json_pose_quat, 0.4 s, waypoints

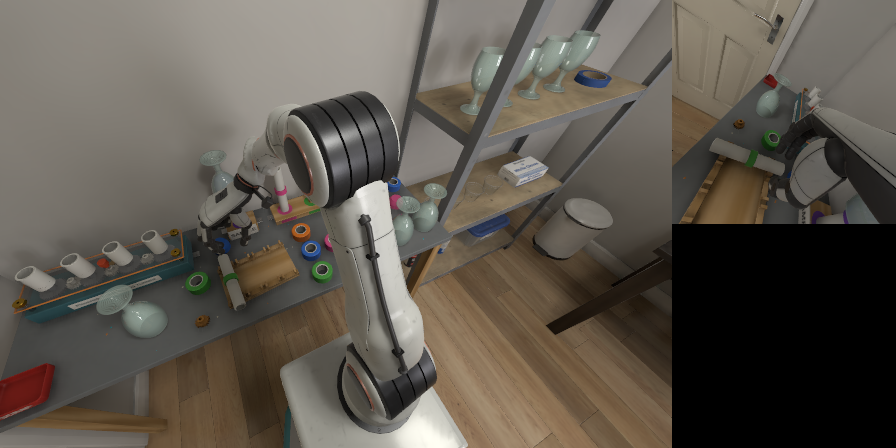R 549 205 142, -6 8 -100, 11 99 7, 43, tips 21 34 176, 34 98 178, 9 99 178, -14 57 94, -31 55 85. Base. Camera 11 123 763, 58 -28 -76, -44 -90 0
{"arm": {"position": [0.549, 0.205, 0.142], "rotation": [0.032, -0.052, -0.997, -0.038], "gripper": 0.043, "thumb": [0.021, 0.034, 0.176], "index": [0.034, 0.098, 0.178], "middle": [0.009, 0.099, 0.178], "ring": [-0.014, 0.057, 0.094], "little": [-0.031, 0.055, 0.085]}, "base": [0.000, 0.000, 0.000]}

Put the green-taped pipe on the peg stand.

{"arm": {"position": [0.534, 0.249, 0.089], "rotation": [0.015, 0.032, -0.999, 0.008], "thumb": [0.021, 0.033, 0.176], "index": [0.034, 0.099, 0.178], "little": [-0.030, 0.055, 0.085]}}
